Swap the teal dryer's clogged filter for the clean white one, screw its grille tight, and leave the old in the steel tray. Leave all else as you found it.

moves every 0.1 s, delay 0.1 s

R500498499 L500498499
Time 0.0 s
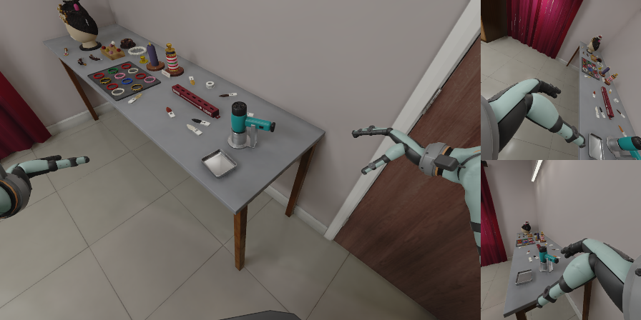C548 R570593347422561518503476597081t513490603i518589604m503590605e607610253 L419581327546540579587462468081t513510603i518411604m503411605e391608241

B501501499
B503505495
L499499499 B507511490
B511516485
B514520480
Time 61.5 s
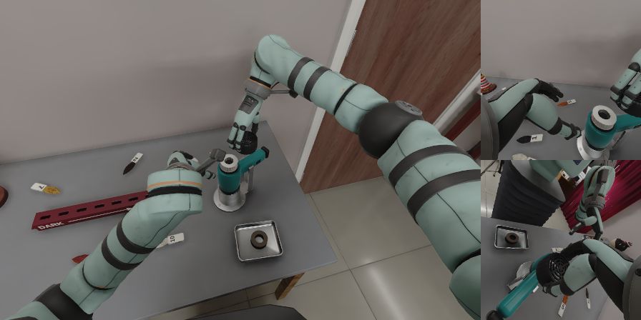C550 R502605357500600500441499419051t513507604i518571605m504570605e557562321 L473604334541578548576500435063t513499605i518423606m503423605e419613262

R479499481500484500500 L457498486500506500500e449490477
R484501485499484500500 L459499487500506500500e449485474
R491505491500484500500t502525496i498484499m500492499 L460499487500506500500
R497507495500485500500 L462498487500506500500
R500504497500490500500 L477498492
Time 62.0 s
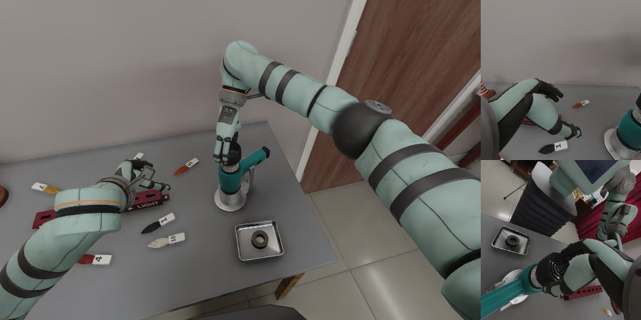C550 R494606350500600500466500406052t513507604i518571605m504570605e549561321 L452604328547577544569500427063t513499605i518423606m503423605e398607250

L493498497
R502499500 L501499499500500500500
hold
hold
hold
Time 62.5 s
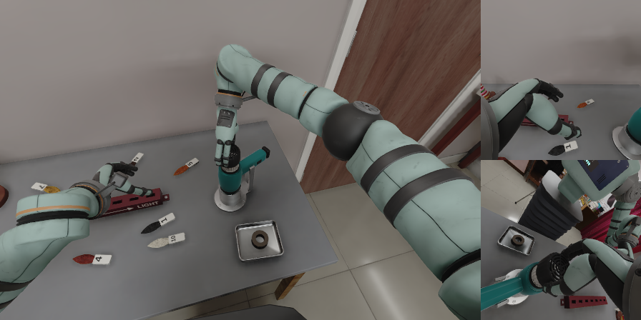C550 R494608350500600499475499403052t513507604i517572605m503570606e545561320 L446604326548577542566500425063t513499605i518423606m503423605e391604245

hold
hold
R502499498 L501498500
R503499499
L502499500
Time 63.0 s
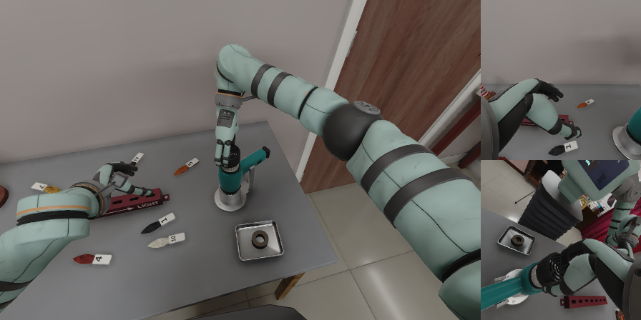C550 R494608349500600500474500403052t513507604i517572605m503570606e546562320 L446604326548577542566500425063t513499605i518423606m503423605e391604245

hold
hold
hold
R502499499
R502500499
R502502499500499500500
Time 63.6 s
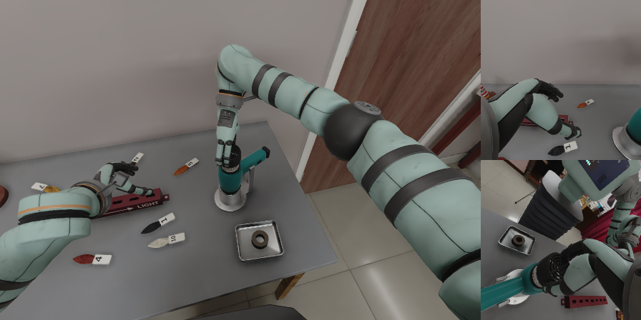C550 R494608350500600500474500403052t513507604i517572605m503570606e546562320 L447604326548577542566500425063t513499605i518423606m503423605e391605245

R502503499500497500500
R501504499500496500500
R501504498500496500500
R501504498501496500500
R501504499501496500500
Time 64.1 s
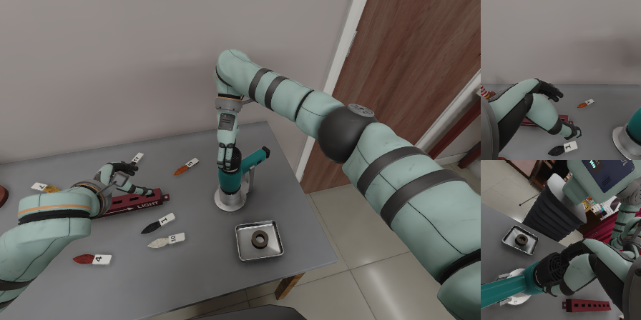C550 R495611350500600499480499402052t513507604i517572605m503570606e544562320 L447604326548577542566500425063t513499605i518423606m503423605e392605245

R501504499500496500500
R501504498500496500500
R501504498500497500500
R501504499500496500500
R501502499
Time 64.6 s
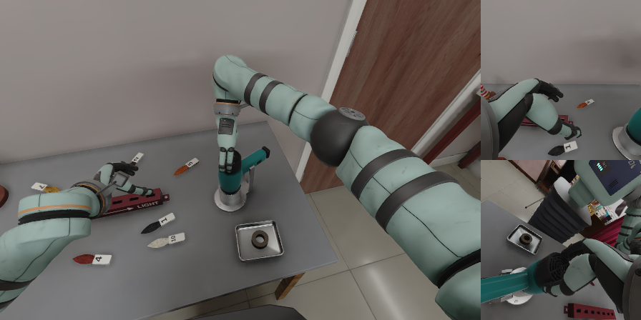C550 R495614350500600499487500401052t513507604i517572605m503570606e541564319 L447604326548577542566500425063t513499605i518423606m503423605e391605245

R501500498
R502500499501499500500
hold
hold
R502500499501521500500
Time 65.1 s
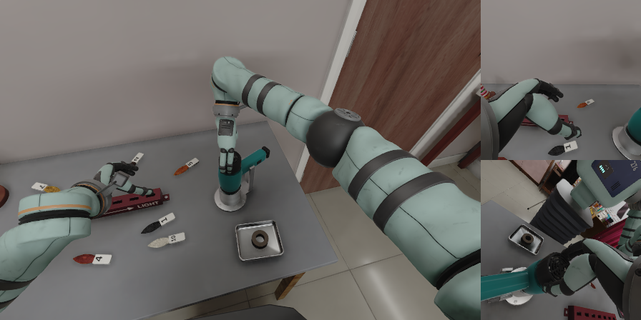C550 R494615350500600499490499401052t513507604i517572605m503570605e539564319 L446604326548577542566500425063t513499605i518423606m503423605e391605245

R502500499501542500500t500523497i501485498m501493499
R503500500500550500500t500522497e556514502
R503500500500550501500t501521498i500486499 L502498499
R502500499501550501500
R501500499501551500500i499487499
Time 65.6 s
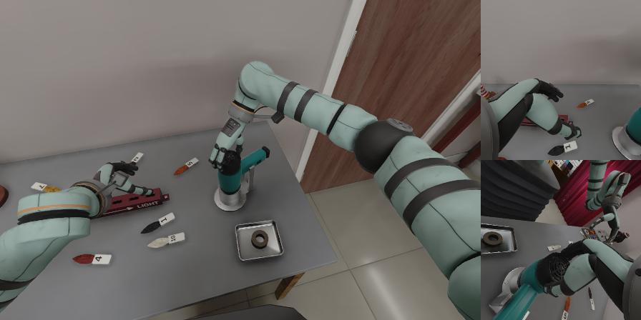C550 R494615350500600500423500436052t512507604i518572605m504571605e561569319 L446604326548577542566500425063t513499605i518423606m503423605e391604245

R501500499500550500500
R502500498500550500500t503520497m500493499
R502500498501550501500
R501500498501550501500
R501500497500550501500t502519498
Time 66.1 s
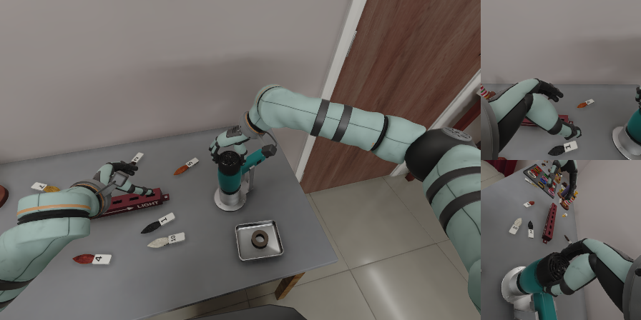C550 R494615350501600500406500535052t513507604i518572605m503571605e584569315 L446604326548577542566500425063t513499605i518423606m503423605e391604245

R500500497500549500500
R499500498500550500500e485508503
R500500498500550501500
R500500498500550500500
R500500498500550500500
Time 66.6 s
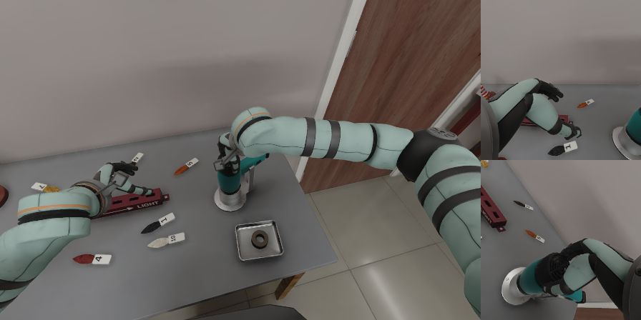C550 R494615349500600499464500593052t513507605i518572605m503571605e579571316 L446604326548577542566500425063t513499605i518423606m503423605e391604245

R500500498501550500500
R500499498501546499500
R500499498501529499500
hold
R501499499500502500500
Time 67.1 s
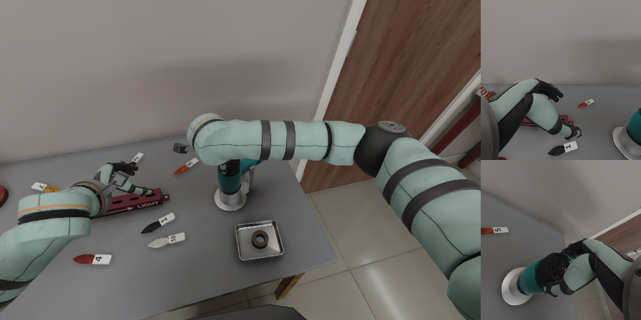C550 R494615349500600500535500594052t513507605i518572605m503571605e561570319 L446604326548577542566500425063t513499605i518423606m503423605e392604245

hold
Rt501515499i499490500m500495500
R500499499500499500500t500505500i500497500m500498500
R500499499500498500500t500499500i500501500m500501500
R501499498500498500500t500499500i500501500m500501500
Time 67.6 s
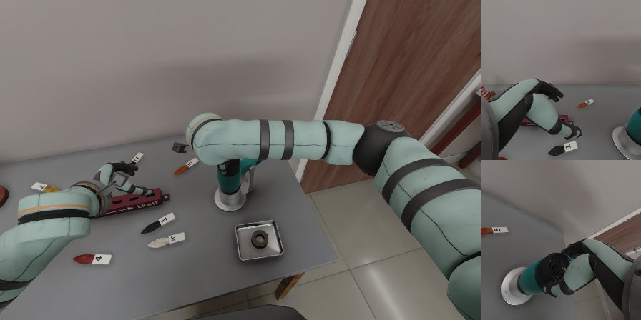C550 R494615349500600500534500594054t513506605i518573605m503571606e561570319 L446604326548577542566500425063t513499605i518423606m503423605e391604245

R501499498500498500500t500498500i500502500m500502500
R500499499500497500500t500498500i500502500m500502500
R500499499500493500500t500494500i500505500m500506500
R501499499500475501500t500493500i500506500m501507500e521504497
R502499499500456501500t500495500i500504500
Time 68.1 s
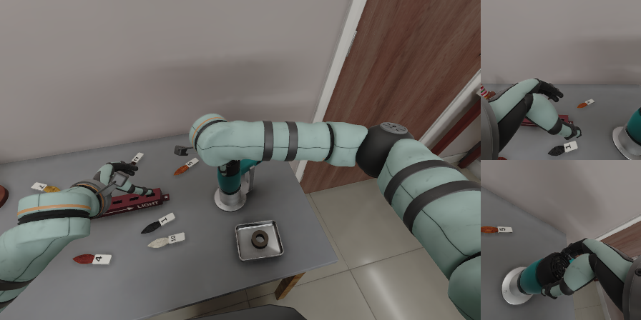C550 R494615349500600500523500597062t513502605i518577605m503576606e562571319 L446604326548577542566500425063t513499605i518423606m503423605e392604245

R502498499500447500500
R502498499500445500500
R501498499500445501500
R501498499500445501500
R500498500500445501500
